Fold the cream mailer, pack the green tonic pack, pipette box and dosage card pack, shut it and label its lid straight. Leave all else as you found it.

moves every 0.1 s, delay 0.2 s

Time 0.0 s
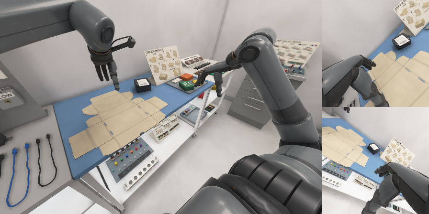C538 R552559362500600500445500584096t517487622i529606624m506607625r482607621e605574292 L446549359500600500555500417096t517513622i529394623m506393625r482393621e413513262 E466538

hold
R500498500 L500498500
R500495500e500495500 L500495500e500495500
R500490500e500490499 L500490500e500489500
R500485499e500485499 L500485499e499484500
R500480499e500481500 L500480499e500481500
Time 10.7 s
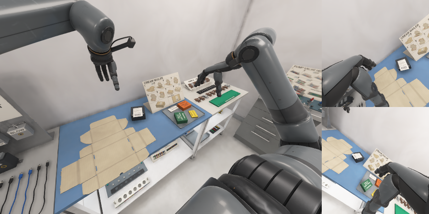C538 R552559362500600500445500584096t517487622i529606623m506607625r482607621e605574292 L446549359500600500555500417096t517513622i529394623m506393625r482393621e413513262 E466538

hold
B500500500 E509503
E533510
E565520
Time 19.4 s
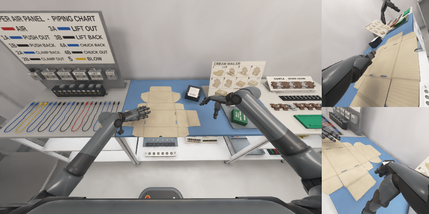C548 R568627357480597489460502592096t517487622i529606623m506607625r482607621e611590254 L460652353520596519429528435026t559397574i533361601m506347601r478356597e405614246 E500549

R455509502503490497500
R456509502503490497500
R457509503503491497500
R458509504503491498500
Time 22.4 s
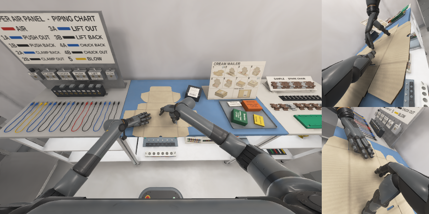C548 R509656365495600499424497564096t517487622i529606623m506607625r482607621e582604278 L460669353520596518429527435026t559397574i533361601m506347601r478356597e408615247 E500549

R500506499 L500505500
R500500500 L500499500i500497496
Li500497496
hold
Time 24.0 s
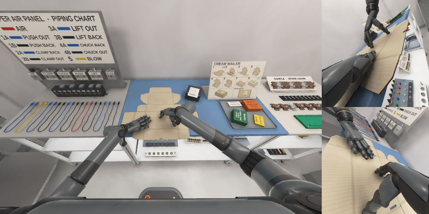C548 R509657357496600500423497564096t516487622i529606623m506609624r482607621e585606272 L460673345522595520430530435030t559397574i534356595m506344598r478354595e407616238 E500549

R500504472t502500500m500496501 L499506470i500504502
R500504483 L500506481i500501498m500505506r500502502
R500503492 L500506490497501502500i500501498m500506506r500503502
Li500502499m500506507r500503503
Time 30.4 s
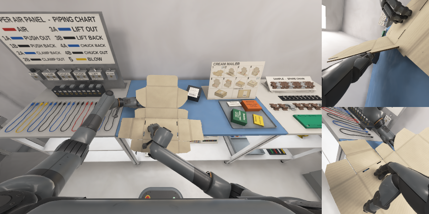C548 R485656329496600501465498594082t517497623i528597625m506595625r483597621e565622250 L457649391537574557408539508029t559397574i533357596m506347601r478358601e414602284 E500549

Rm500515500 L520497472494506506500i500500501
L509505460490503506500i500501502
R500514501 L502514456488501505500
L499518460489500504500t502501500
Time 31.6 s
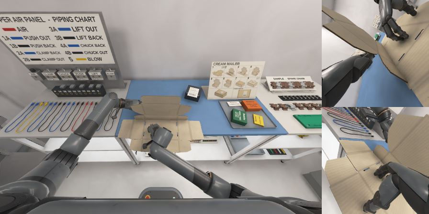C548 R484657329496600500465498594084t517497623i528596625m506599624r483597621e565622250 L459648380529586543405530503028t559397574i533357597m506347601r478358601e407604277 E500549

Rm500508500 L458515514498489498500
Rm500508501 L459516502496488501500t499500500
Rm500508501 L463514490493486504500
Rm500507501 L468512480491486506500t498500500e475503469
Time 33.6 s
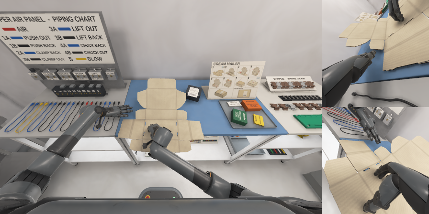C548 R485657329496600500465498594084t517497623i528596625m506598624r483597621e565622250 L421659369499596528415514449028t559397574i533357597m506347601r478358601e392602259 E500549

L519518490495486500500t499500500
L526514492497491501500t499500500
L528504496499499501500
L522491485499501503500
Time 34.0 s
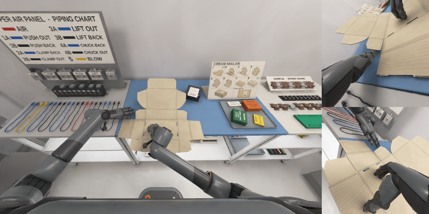C548 R485657329496600500465498594083t517497623i528596625m506598624r483597621e565622250 L427664366496597523422511439029t560397574i533357597m506347601r478358601e394604256 E500549

L516481471500500505500
L521480463503498509500t501500500
L530481464506496512500t501500500e515515463
L539487478509496514500i500499499
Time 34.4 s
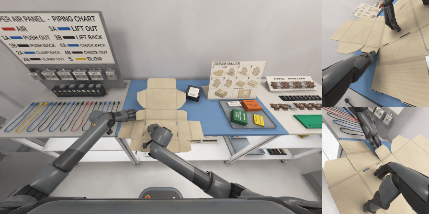C548 R485657329496600500465498594083t517497623i528596625m506597625r483597621e565622250 L436658356489596524422507438028t557397574i533358597m506347601r478358601e395607249 E500549

L543495494510497514500
Rm500502501 L543506510511498513500t499500500
L537514520511500511500t501500500i500499498
L523512516507501506500t499500500
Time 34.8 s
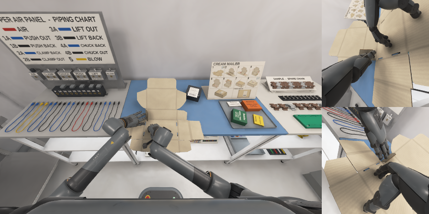C548 R484657329496600500465498594084t517497623i528596625m506598625r483597621e565622251 L452653348469588536425501434028t559397574i533358597m506347601r478358600e405615239 E500549

Rm500502502 L506505506501501501500i500501500
Rm500502502 L487493497495502494500i500500501
R501511499 L472484492491503488500i500501502
R501500499 L462486494489504486500i500501501
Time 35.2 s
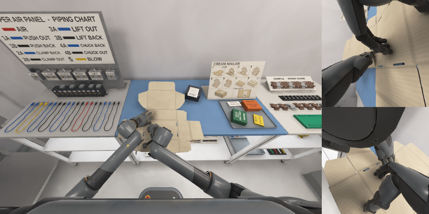C548 R484657329496600500464498593083t517497623i528596625m506598624r483597621e565622250 L459656352464583542425501434028t558397574i533357596m506347601r478358600e415619241 E500549

R502490500495499499500m500501502 L459491496489505486500
R506489506497492499500m500499501 L470499486491505487500i500499499
R513494509499484500500m500498499 L483505471494505489500
R517498510500481501500m500498499 L493510457495506490500e483482465
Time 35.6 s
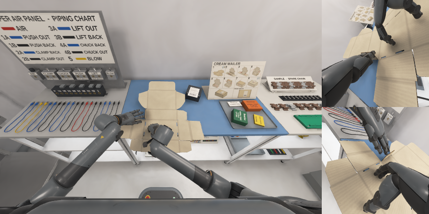C548 R486654328497600496462502593084t517497623i528596625m506599626r483597621e566621250 L444650348484594530421507438028t558397574i533358597m506347601r478358600e399610239 E500549

R518499510501481501500 L498513450495506490500
R516499511501482501500m500499499 L500515448496506490500
R515501513500482500500 L503515448496506491500
R514501514500481500500 L510514450496504491500
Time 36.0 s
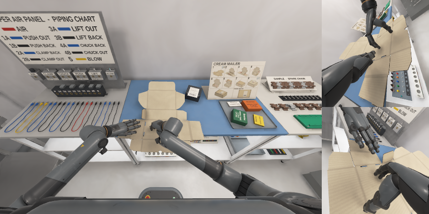C548 R493654333498600497435501576083t517497623i528596625m506597625r483597621e577616258 L442656326504597523418516446028t558397574i533357596m506347601r478358600e388599222 E500549

R515500514500481501500 L516513451496502491500
R515500513500482501500 L519512451496502492500
R514500513500482501500 L521512451497501492500e505487471
R513500514500481501500 L523513452498499493500e512492468
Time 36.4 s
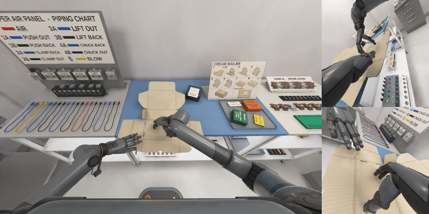C548 R500654339499600496416501554083t517497623i528596625m506596624r483597621e585609267 L448662303518597517418524449028t558397574i533357596m506347601r478358600e386590208 E500549

R513501515500481501500 L525516456499497495500
R512503515500482501500 L527520462500496498500
R510506513500485501500 L525525471500495499500
R507514507500491500500 L518530485499495500500
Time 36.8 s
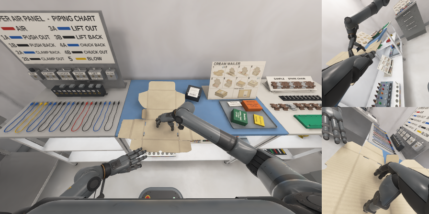C548 R505654345499600496404500529083t517497623i528596625m506596624r483597621e589602276 L459668284524596517422530445028t558397574i533357596m506347601r478358600e394588194 E500549

R502520502500496500500 L512531499499497502500
R499515500 L510522514
Rm500503501 L510510524499499501500
Rt499501501m500503502 L510498526e519520508
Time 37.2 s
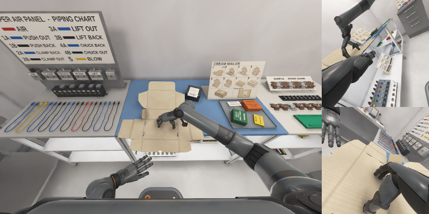C548 R506657348498600498402498520083t518496623i528596625m506594623r483597621e587601279 L465680281522596518424528441028t558397574i533357596m506347601r478358600e402594192 E500549

Rt499502501m500504502 L509488522e515513504
R503513499m500506502 L506474513e508503497
Rt498502501m500506502 L502464507r500498497e505496491
Rt498502501m500507502 L501460513500499500500
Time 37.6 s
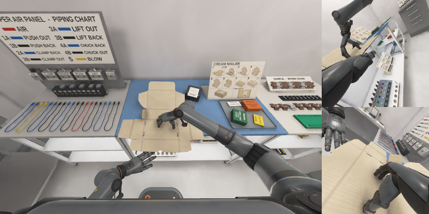C548 R506657348498600498402498520083t518496624i528596625m506594624r483597621e587601279 L469675291521596517424527441028t558397574i533357596m506347601r478359601e410602195 E500549

Rt498502500 L502462523499498501500
Rt498502500m500508502 L503470531498497502500r499494493
L504477538498495503500r499492490
Rt498501499m500507501 L504489542497496504500r499491488
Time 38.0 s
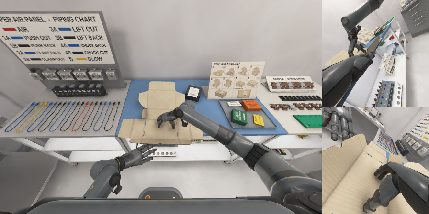C548 R506657349498600498402498520082t518497624i528596625m506595625r483597621e587601279 L470662297519597515425525439028t558397574i533357596m506347601r479364606e412603194 E500549

Rt497501499m500508501 L503498541497497504500r499490487e513525537
Rt497500499 L501502527r499491488e509515524
L498502508499500501500r499493489e501503506
L490502488500503499500r499494490e488489488
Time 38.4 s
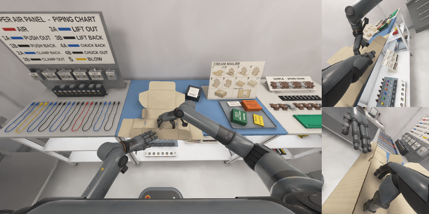C548 R506657349497600498402498521082t518498623i528596625m506596625r483597621e587601279 L471657312513598513427518434028t558397574i533357596m506347601r478358600e418614207 E500549

Rm500507500 L482504473501507498500r499495490e475477476
Rt497499500 L474511471501508498500r499496491e469473477
Rm500507500 L468517477500507499500r500496491e468473485
Rt497499500 L463519486499506499500r500499495e468476495
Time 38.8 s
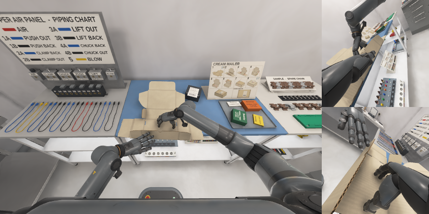C548 R506657349497600498402498521082t517498623i528596625m506596625r483597621e587601279 L466658304516598513423520440028t558397574i533357596m506347601r478352591e413610204 E500549

L459518493499505500500r500500499e471479501
Rm500508501 L458515498499504500500r500503505e476483504
Rt496499500 L463511501r501504508e481486506
L478507503499501500500r501504508e489492504
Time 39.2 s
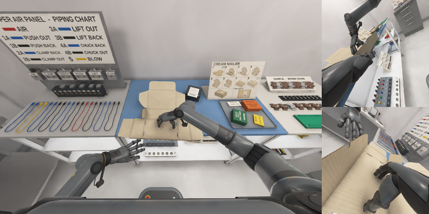C548 R506657349498600498402498521082t517497623i528596625m506596624r483597621e587601279 L450665298518598512418521447028t558397574i533357596m506347601r477350586e399599200 E500549

Rm500509501 L492503503
Lr500502504
Lr500502503
Rm500509500
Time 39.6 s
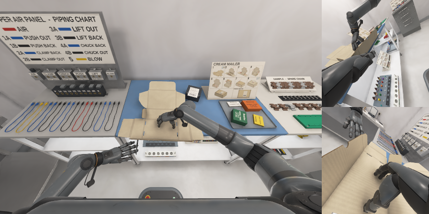C548 R507657349497600498402498521083t516497624i528596625m506596625r483597621e587601279 L441668298518598511417521448028t558397574i533357596m506347601r478354595e394595202 E500549

Rm500509500
L500500502
Rt498499500 L501500502
hold
Rm500509500
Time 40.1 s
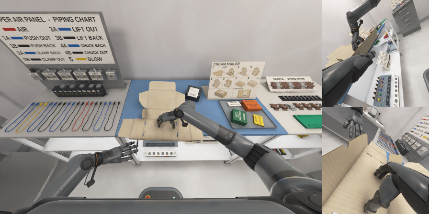C548 R507657349498600498402498521083t516497624i528596625m506596624r483597621e587601279 L442667298518598511417521448028t558397574i533357596m506347601r478356597e394595202 E500549

Rt499499499
hold
Rt500499499m500508501 L497498511500502501500
L493494528499505502500
L491489541498507502500
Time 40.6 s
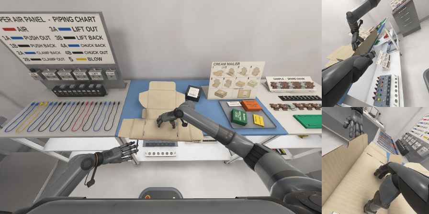C548 R507657349498600498402498521084t515497623i528596625m506598624r483597621e587601279 L441667300517598511417521449028t558397574i533357596m506347601r478356597e394596204 E500549

Rm500507501 L491483547498509503500r500501501
Rt501500500m500507501 L496481549498511504500r500500501
Rm500507501 L504484550498512504500r500499499
L514489545497512503500
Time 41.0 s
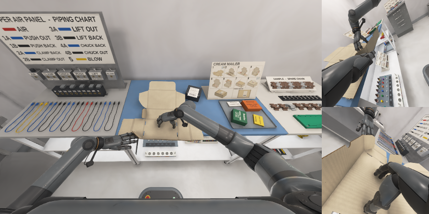C548 R507657349497600499402498520085t516496623i528596625m506598624r483597621e587601279 L438661315514599507410516459028t558397574i533357596m506348603r478357598e389599218 E500549

Rt501501501 L524493538495512503500
Rm500507501 L529497527493512503500m500498498
Rt501501501 L528501513491513503500i500499498m500500499
L525504501490513504500m500501500
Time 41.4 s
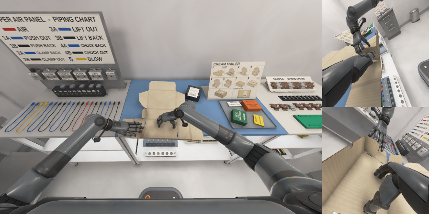C548 R507657349497600499402498520084t516496623i528596625m506597625r483597621e587601278 L447657333509600497403508478028t558397574i533358597m506346601r478356597e390602250 E500549

Rm500506501 L522507494489513504500i500499499
Rt501501500 L516507493491509503500
L508504497496504502500
L495498505502498499500
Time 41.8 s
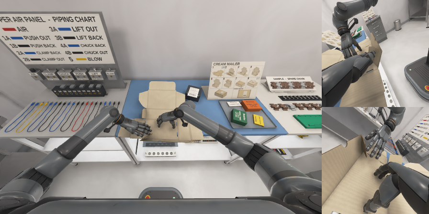C548 R506657349497600499402498520084t516497624i528596625m506597625r483597621e587601279 L456658331502598483400501494028t558397574i533356595m506347601r478356597e394602261 E500549

R501514498 L483492512507492496500i500500499
Rt502501500 L475491512510488496500
L470494507510487496500i500501500
Rm500505500 L468498499509486497500i500501501e488499461
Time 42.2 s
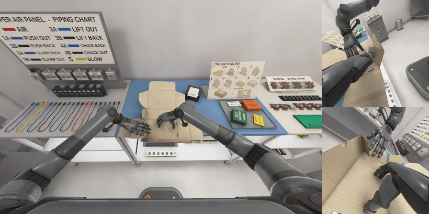C548 R506657349497600499402498520084t516496623i528596625m506597625r483597621e587601279 L451656334507599490401505485028t558397574i533357595m506347601r478356597e391601257 E500549

L467501490507484498500e490498454
L470505481505484499500
Rt502502501 L474508474503483499500
Rm500505501 L478510471501483499500
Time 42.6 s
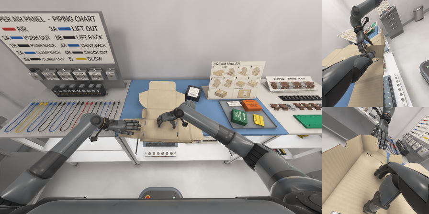C548 R507657349498600498402498520085t517496623i528596625m506597624r483597621e587601279 L437655329511599504407512464028t558397574i533357596m506347601r478356597e387600237 E500549

Rt502503501 L481511471500483499500
L483511472501483499500
L485510472501482498500
L487510472501482498500
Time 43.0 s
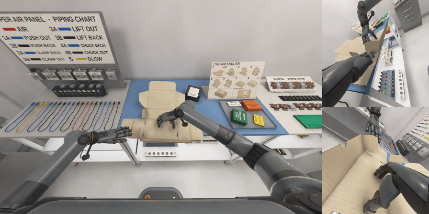C548 R507657349498600498402498520084t517496624i528596625m506597624r483597621e587601279 L428659316512599509420515441028t558397574i533358596m506347601r478356597e388596215 E500549

Rm500504502 L488510474501483499500
L491508481501487500500
L496505493500494500500
hold
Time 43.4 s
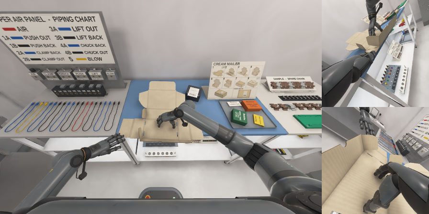C548 R507657349498600499402498519084t517496624i528596625m506597624r483597621e587601279 L423662305511598513436517425028t558397574i533358596m506347601r478356597e394594200 E500549

hold
L500501502
Rt502503501m500503501 L509506496499496500500
L525515486499489500500e541514475
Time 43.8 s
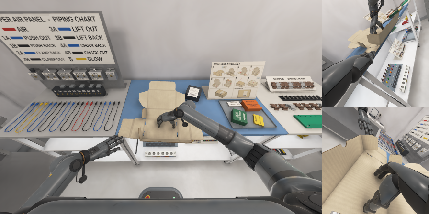C548 R507657349497600499402497519084t517496624i528596625m506597625r483597621e587601279 L423663304511598514439518423028t558397574i533358596m506347601r478356597e396593197 E500549

L533522484500485500500
Rt502504500 L531528491501487500500
Rm500504500 L525528503501490502500
Rm500503500 L520523514501491504500
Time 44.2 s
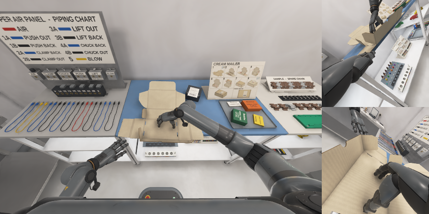C548 R506657349497600499402498519084t517497624i528596625m506597625r483597621e587601279 L433670299509598515452518414028t558397574i533358596m506347601r478356597e411598189 E500549

L516509519501494505500
Rt502504501m500502501 L511492517502497505500e521509506
L504480513502499505500e504502501
L497475510502501504500e496499500
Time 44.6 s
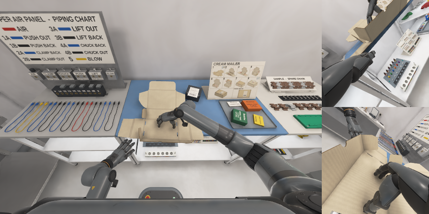C548 R506657349498600498402498519084t517496623i528596625m506598624r483597621e587601279 L441676303502598518461517410028t558397574i533358596m506347601r478356597e431607190 E500549

Rt502504501 L488477514502505503500m500499499
L477482523501509502500
L476484528500512500500m500497497
Rm500500501 L484483528499513498500m500496496
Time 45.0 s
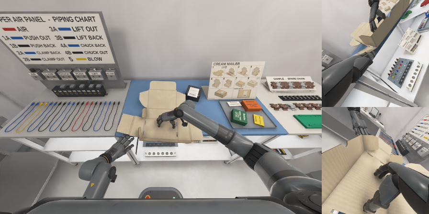C548 R506657349498600498402498520084t518498624i528596625m506599624r483597621e587601279 L437666310497598521454517413026t558397574i533358596m506350604r478356597e423608194 E500549

Rt500502500m500498501 L497480524498514496500
L511477521497516495500m500496496
Rm500497501 L520481521496518494500m500496496e468498539
Rt500501501m500496502 L521488522495518495500m500497496
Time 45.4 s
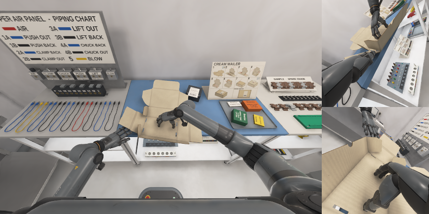C548 R507657349498600498402499521083t518498624i528596625m506600624r483597621e587601279 L435659318504598519439517423027t558397574i533358596m506349603r478356597e407607203 E500549

L520494523496518497500i500501501m500497496
Rm500495501 L522499524498519498500i500501502m500496496
Rt500501500 L519501519499515499500i500501502m500494494
L512502510i500501502
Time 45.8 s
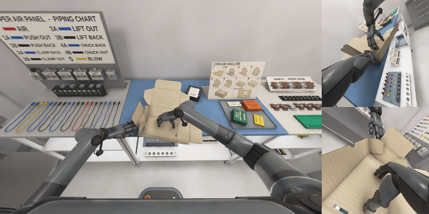C548 R507657349498600499402498521084t518496624i528596625m506597625r483597621e587601279 L443654327513598512422517440027t558397574i534356594m506350605r478356597e396606222 E500549

Rt499506501m500501502 L508502502498505500500i500503504m500491489
Rm500503502
Rt498508501m500504502 Li499505506m500491488
Li499506507m500490487
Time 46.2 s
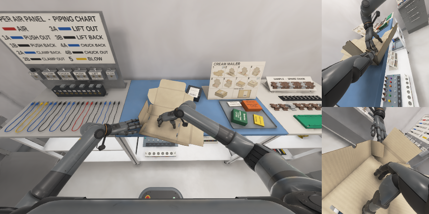C548 R507657349497600499402497521085t518493623i528596625m506593624r483597621e588601278 L446654330514598511418518446027t558397574i534354592m506352607r478356597e395607230 E500549

R501513496497499501500t498509501m500505502 Li499506507m500490486
R502512496498499505500t498509501m500506502 Li499506507m500489485
R503512497499500508500t499510501 Li499507508m500489484
R504511498501500510500t501512502m500502500 Lm500488483
R505512498501500510500t501513502m500499499 L506502497498503499500i499508509m500488483
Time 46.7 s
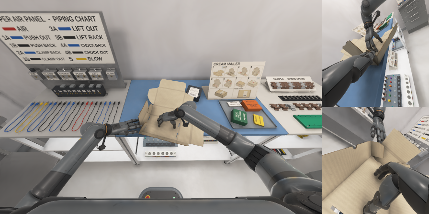C548 R507657349494600498402495521088t515493623i528596625m506597626r483597621e588601278 L446654330514598511418518446027t558397574i534355593m506352607r478356597e395607230 E500549

Rt501514502m500498499 L508502493498502499500m500488482
Rt501514502 L509502486499499500500i499509510m500488481
Rt501514502 L509501480500495500500m500490483
Rt501514502 L510502476499493500500m500496491
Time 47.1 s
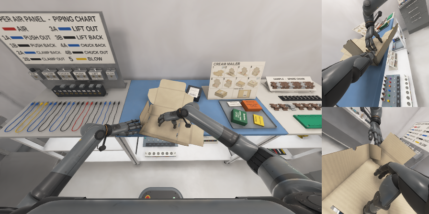C548 R508656349487599500403488521087t516494623i528596625m506598625r483597621e590602276 L447655329515598510419518445027t558397574i533357596m506349604r478356597e395607228 E500549

L512502474499492500500i500503503m500499494
R500515497t501514502 L512501475500491501500i500501501
Rt501514502 L512501476500491501500m500500499
L511501480500492500500i500498498m500503506
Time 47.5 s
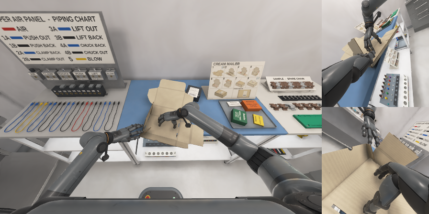C548 R508656349488599500403488521085t517495623i528596625m506597625r483597621e590602276 L451655319514598511426518435028t558397574i532364604m506340589r478356597e399607216 E500549

Rt501515502 L508502487499494500500i500497497m500505510
R498516498499499503500 L504502494499497500500i500497497m500505510e513500488
R498517498498499499500 Li501495494e506501495
R497517499498500496500 Lm500503505
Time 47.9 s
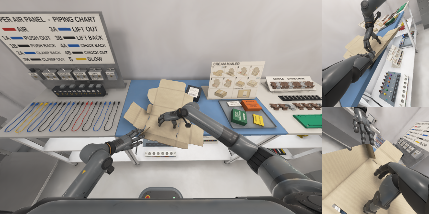C548 R508656349488599500403488521084t516496623i528596625m506597625r483597621e589601277 L455655309512598513435518426028t558397574i533362602m506343594r478356597e408606202 E500549

R497516498498500494500t502514502
R497515498498500497500 L500501502m500503505
R499514498498500500500 Lm500504506
Lm500504504
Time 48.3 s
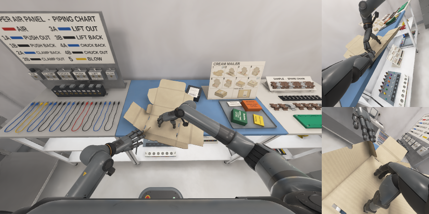C548 R507657349499600498402499520080t517500624i528596625m506596624r483597621e587600279 L455655309512598513435518426029t558397574i533358597m506345599r478356597e409607201 E500549

Rt501509501 Lm500506506
Lm500502501
Rt501508500 Lm500499498
Rm500502501 Lm500497495
